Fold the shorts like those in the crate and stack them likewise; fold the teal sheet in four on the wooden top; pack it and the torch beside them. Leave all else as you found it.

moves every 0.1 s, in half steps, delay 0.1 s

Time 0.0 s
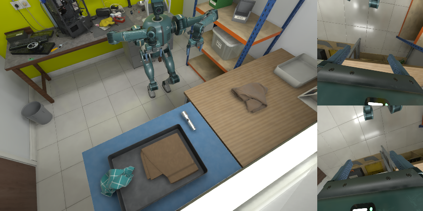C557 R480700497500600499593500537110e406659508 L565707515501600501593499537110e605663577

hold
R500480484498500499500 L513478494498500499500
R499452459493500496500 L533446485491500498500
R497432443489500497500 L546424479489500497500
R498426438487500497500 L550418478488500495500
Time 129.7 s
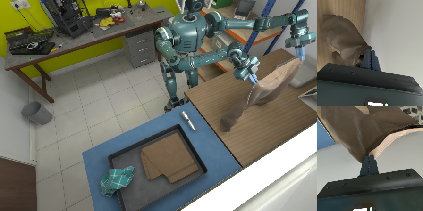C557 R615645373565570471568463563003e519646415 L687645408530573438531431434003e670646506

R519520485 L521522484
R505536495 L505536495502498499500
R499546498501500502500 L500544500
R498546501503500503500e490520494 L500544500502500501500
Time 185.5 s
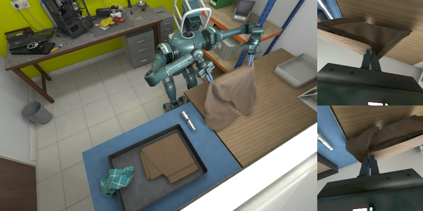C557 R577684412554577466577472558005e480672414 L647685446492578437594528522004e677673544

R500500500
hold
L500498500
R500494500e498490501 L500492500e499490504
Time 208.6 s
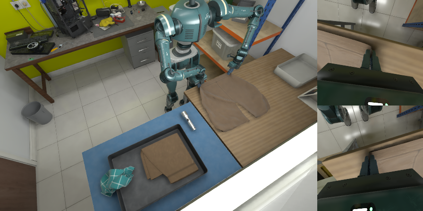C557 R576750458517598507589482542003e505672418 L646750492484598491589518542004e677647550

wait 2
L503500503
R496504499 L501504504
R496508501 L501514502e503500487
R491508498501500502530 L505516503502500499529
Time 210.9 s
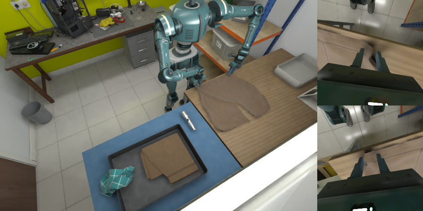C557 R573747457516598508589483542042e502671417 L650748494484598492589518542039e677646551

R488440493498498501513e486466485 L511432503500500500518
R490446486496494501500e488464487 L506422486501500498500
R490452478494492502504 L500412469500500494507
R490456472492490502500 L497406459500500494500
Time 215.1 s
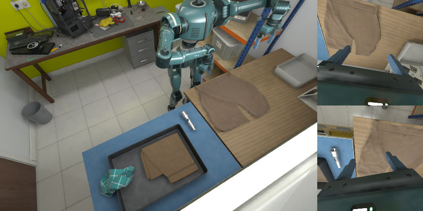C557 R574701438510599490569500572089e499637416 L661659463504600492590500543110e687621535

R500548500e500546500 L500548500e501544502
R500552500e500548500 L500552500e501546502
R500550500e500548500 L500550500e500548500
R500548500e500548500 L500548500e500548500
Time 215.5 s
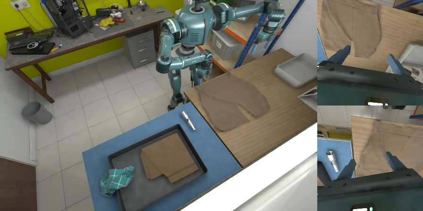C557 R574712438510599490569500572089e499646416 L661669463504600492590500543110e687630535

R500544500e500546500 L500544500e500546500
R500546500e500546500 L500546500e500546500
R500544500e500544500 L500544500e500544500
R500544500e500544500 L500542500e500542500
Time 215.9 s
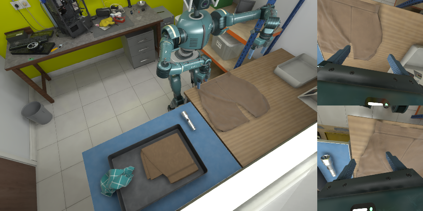C557 R574722438510599490569500572089e499656416 L661679463504600492590500543110e687640535

R500540500e500542500 L500540500e500542500
R500542500e500542500 L500542500e500544500
R500542500e500542500 L500542500e500544500
R500544500e500544500 L500544500e500544500
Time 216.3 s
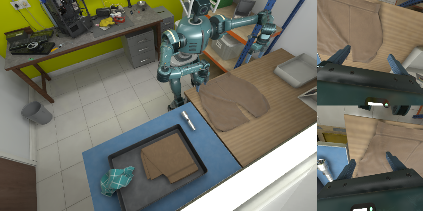C557 R574731438510599490569500572089e499666416 L661688463504600492590500543110e687649535

R500544500e500544500 L500544500e500544500
R500540500e500542500 L500540500e500542500
R500530500e500536500 L500530500e499538498
R500518500e500524500 L500518500e499526498
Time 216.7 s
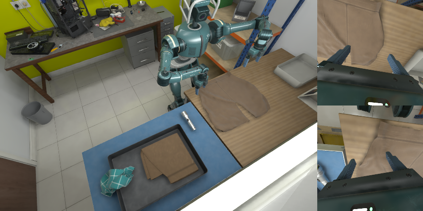C557 R574740438510599490569500572089e499675416 L661697463504600492590500543110e687659535

R500508500 L500508500
hold
hold
hold
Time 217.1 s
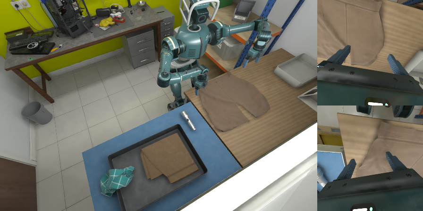C557 R574741438510599490569500572089e499678416 L661699463504600492590500543110e687662535

hold
R527498524501506502493 L511522464493502498492
R556496545503512503487 L521542426486504495483
R569494554504514505500 L527552410482506497500
R567494554504514505494 L527550410480506495484
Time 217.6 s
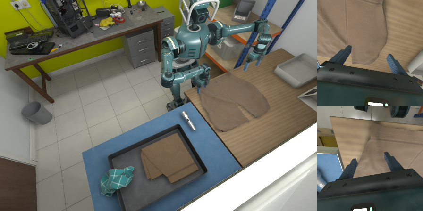C557 R580741443509599491572500569076e507678415 L663703456505599487591501542100e687663531

R567494556504514505500e601494514 L527548410480506495500e494514462
R567494554504514505493 L527548410482506495491
R567494554503514503500 L527548408482506495500
R567492554503514503494 L525550410480506495492
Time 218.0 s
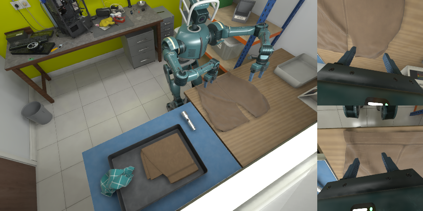C557 R594740455503600493579502561063e529678418 L669714437507596474593503537075e686667523

R567494554503512503500 L525548410480506495500
R569494556503512503494 L527548410480506495491e486522456
R567494554504514505500 L525548410482506495500
R567494554504514505493 L525548410482506495491
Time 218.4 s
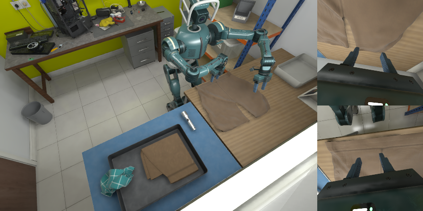C557 R609738467499600495585503553051e548678425 L674724418509592462595504532059e683672513

R567494554503514503500 L525548410480506495500
R562494551502512501500 L525544416480504495500
R540496533501508502500 L517528448
L507510481495500497500
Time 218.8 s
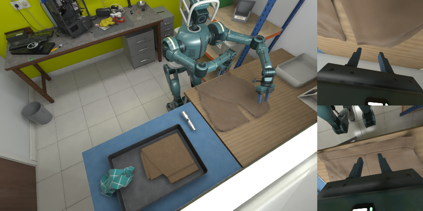C557 R622737479495600498590505544044e563679437 L679734399510586450596505528050e678680502

L501500498
hold
hold
R500500500
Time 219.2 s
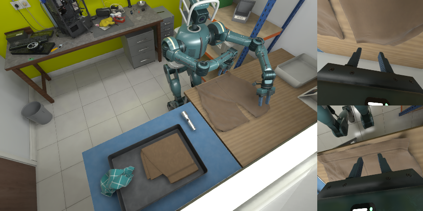C557 R624737480495600497590506543044e565679439 L680736397511585448596504527050e677681500

B500502500
B500507500
B500514500
B500522500
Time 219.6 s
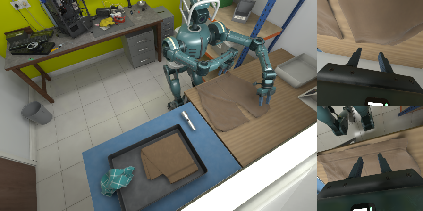C557 R626737481495600498590505543044e566679439 L681736398511585448596504527050e678681501

B500528501
B500531501
L500500500 B500533500
B500532500
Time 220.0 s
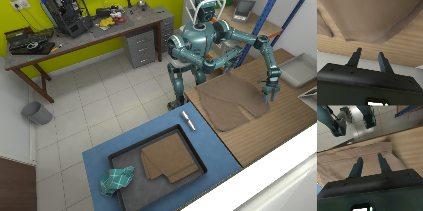C557 R637737486495600497590506543044e576679444 L693736403511585448596504528050e688681506

B500529500
B500524500
B500518500
B500510501
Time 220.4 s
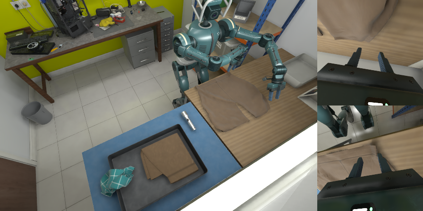C557 R648737492495600497590506543044e587679449 L703736409511585448596504528050e700681511

hold
hold
R501520502500500500497 L496522495500508500500 B500500500
R505542503 L497546490498516499497
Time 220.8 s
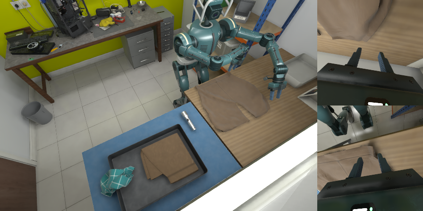C557 R649737492495600497590506543044e589679451 L704736409511585448596504527050e702681513

R505554503502500499497 L497558488498520499500
R504550501 L495550489498518499500
R502534501 L496536493498510501500
R501522502 L499524498
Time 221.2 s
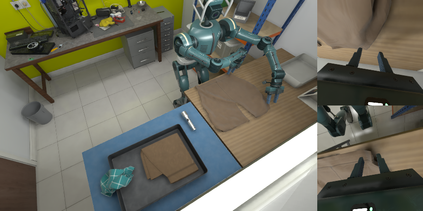C557 R650747493495600498590505543038e590685451 L704747407504584446599504514047e701687511

R501516502 L500516500
R500514500 L500514500
R500514500 L500514500
R500514500 L500514500
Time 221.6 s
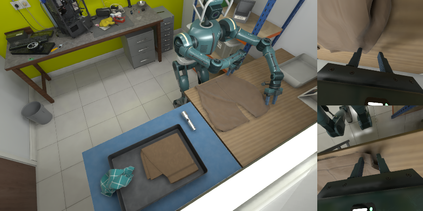C557 R650751493495600498590505543038e590687452 L704751407504584446599504514047e700690511

R500514500 L500514500
R500512500 L500514500
R500508500
hold
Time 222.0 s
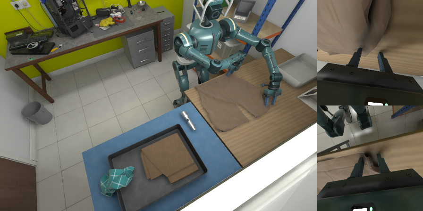C557 R650753493495600498590505543038e590688452 L704753407504584446599504514047e700691511

hold
L498504501
R498506501500500500487 L496506499500502500484
R496506499 L494506500
R493506498500500500478 L493502498500500500473
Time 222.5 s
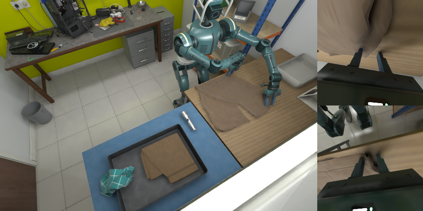C557 R650753493495600497590506543031e591688452 L703754407504584445599504513038e700692511

R495506497 L493502498
R495506497 L496502499
hold
hold
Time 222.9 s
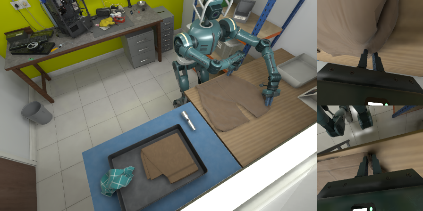C557 R649753493495600497590505543014e590688451 L702754407503584445599505513015e700692510

R498506499502500499493 L500504500502500499492
R498506499500500500493 L500504500502500499492
hold
L502504499500500500495
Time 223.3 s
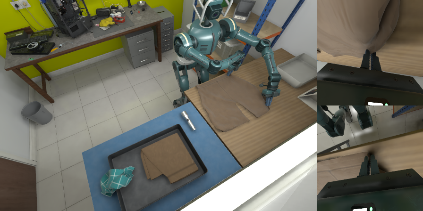C557 R649753492496600497590505543006e589688451 L701754407504584446599504513006e699692510

hold
R500506500502500499490
hold
hold
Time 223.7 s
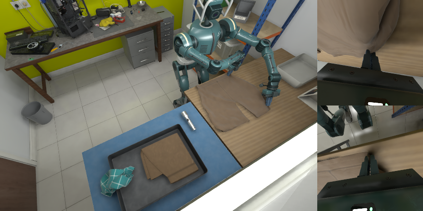C557 R649753492496600498590505543004e589688451 L701754407503584445599505513003e699692510

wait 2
R496494499501500498500 L498488499499498498500e502486499
R493482498503500495500 L495470495499494496500e502476499
R493472496504500493500 L490458492499494496500e501472496
R493470498506500490500 L488460493501494496500
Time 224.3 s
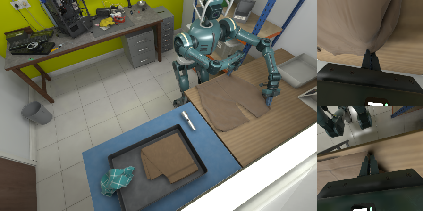C557 R648751492498600499590503543004e588687449 L701751406506583445599503515003e700689510

R493470498506500490500 L488462495501494496500
R493468496504500491500e480478481 L488458493499494496500
R488468493504500493500e481480482 L481456491499494496500
R483466492504500493500 L473452487499494496500
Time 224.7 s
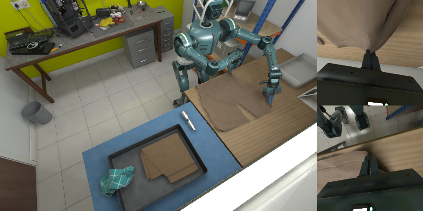C557 R647745491504600502590495543004e584684445 L698742405511583445598500519003e699684509

R480466489504500493500 L469448484499494496500
R478466489502500493500 L467450484499494496500
R478466489502500493500 L469450484499494496500
R478466489504500493500 L465450485499496496500
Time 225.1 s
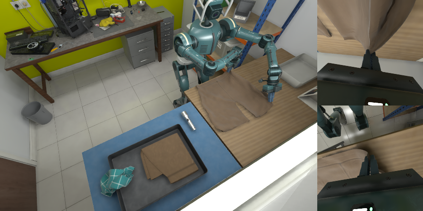C557 R643737489510599504590489542004e577681440 L692732402516582445597497524003e697679506

R476472488505500495500 L462458481499496496500
R472478487503500495500 L457466479
R469480486503500495500 L455470479499498498500e472480472
R469478486503500495500 L455470479499498496500e470476475
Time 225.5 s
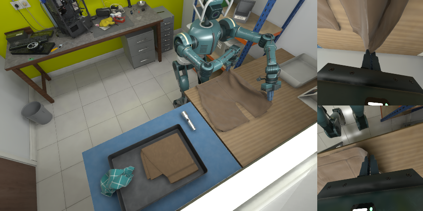C557 R637731487514599507589484542004e570680436 L684722398519582445596495526003e692675501

R467478486503500495500 L455470479499498496500
R469482486503500495500 L457472481499498498500
R481488491 L473482487499498498500
hold
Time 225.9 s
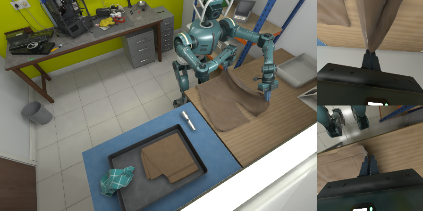C557 R630727483518598509589480542004e561679432 L674716394522581445596493528003e686670495

hold
R502502499499500498500
hold
R500500500
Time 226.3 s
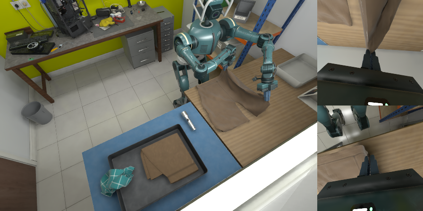C557 R630726483519598509588479542004e560678432 L673715393522580445596493528003e685670495

hold
hold
B500496500
B500490500
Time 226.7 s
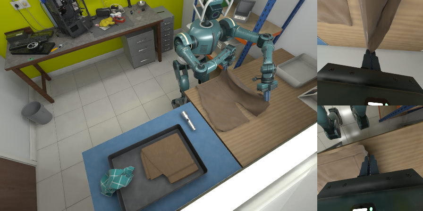C557 R630726483519598509588479542004e560679431 L673715393522580445596493528003e685670495

B500482500
B500476500
B500472500
B500468500
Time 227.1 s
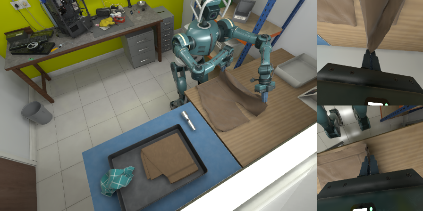C557 R624726480519598509588479542004e554679429 L667715390522580445596493528003e679670492

B500466500
R498500501 B500466500
B500467500
B500469500
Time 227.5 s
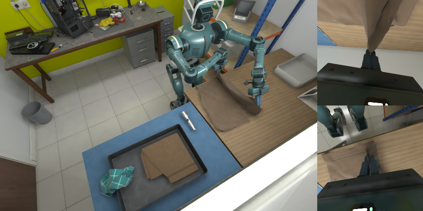C557 R611726474519598509588479542004e541679422 L654715384522581445596493528003e666670485

B500473500
B500478500
B500485500
B500491500
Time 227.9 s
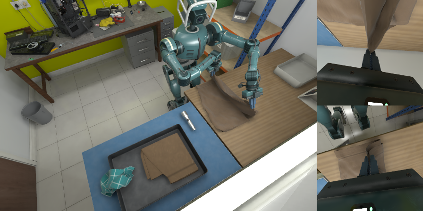C557 R600726469519598509588479542004e530679417 L644715378522581445596493528003e655670480

hold
hold
hold
hold
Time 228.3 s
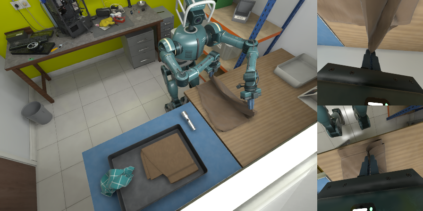C557 R598726468519598509588479542004e528679416 L642715377522580445596493528003e653670479

hold
hold
hold
R488512495502500493500 L483514492497498497500
R477524492505500488500 L467528486493498496500
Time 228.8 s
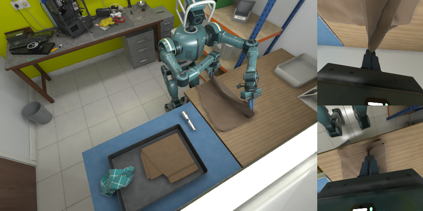C557 R598726468519598509588479542004e529679416 L642715377522580445596493528003e653670479

R470528488508500485500 L458536483492496494500
R472528489508500485500 L460534482492496494500
R472528489506500486500 L462532481490496494500
R473528491507500488500 L462534483491498496500
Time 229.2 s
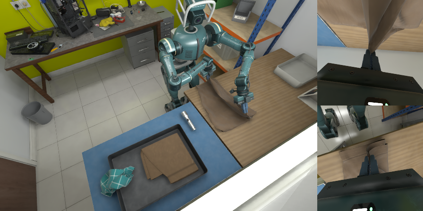C557 R592732465529595514585467540004e517685413 L633723374527576441595490531003e649673475

R476526490506500490500 L467538484493498498500
R481524491504500493500 L473538487495498497500
R483522492502500493500 L478540487495500497500e477518485
R483522492502500493500 L478540487496500499500e480516489
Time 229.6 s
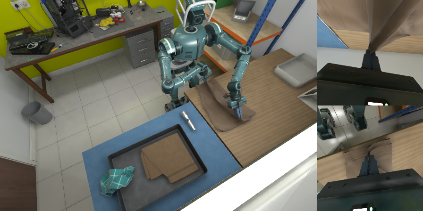C557 R587738463536592517583460539004e505691412 L626731371530572437594490532003e644678472

R481524493504500493500 L478540487496500499500
R481524493504500493500 L478540487496500499500
R483522492502500493500 L478542487496500499500
R483520492503500495500 L478538489496500499500
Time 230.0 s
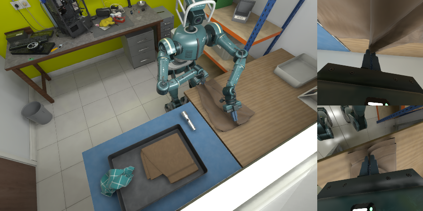C557 R584743461541589519581455538004e496695413 L622739368530570435594490532003e639683469

R488512495 L486522494
R496506499
L500500500
hold
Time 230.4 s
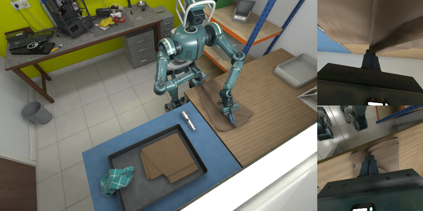C557 R582745460542589520580454538004e492697414 L619743367530569434594490532003e635686468

hold
R500498500
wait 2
R494508500 L498512499
R489516499 L493524496
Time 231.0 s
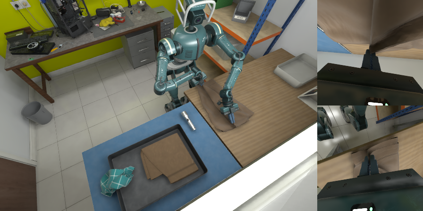C557 R582745460542589520580454538004e492697414 L619744367530569434594490532003e635686468

R487520497501500498500 L488530495
R487518497499500498518 L488528495500500500525
R484508496500500500500 L486516495
R484496494 L481502493
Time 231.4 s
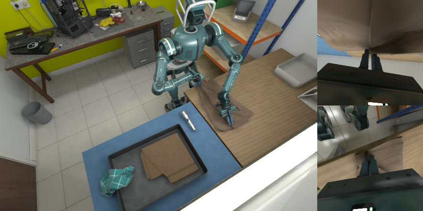C557 R579749459542588520580453538010e488699415 L617750366530569434594490532014e632690467

R479494491 L477496492
R475496490 L473496491
R474498488 L475498490
R474494488500500500511 L475492492500500500508
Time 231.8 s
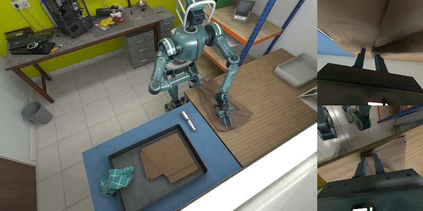C557 R574748458542588520580453538022e482698416 L612749364530569434594490532028e627691466

R473472487e466472505 L482466501e497474497
R472448483500500500513e466456505 L486436510500500500511
R474434482 L492424517
R474438482 L490428517
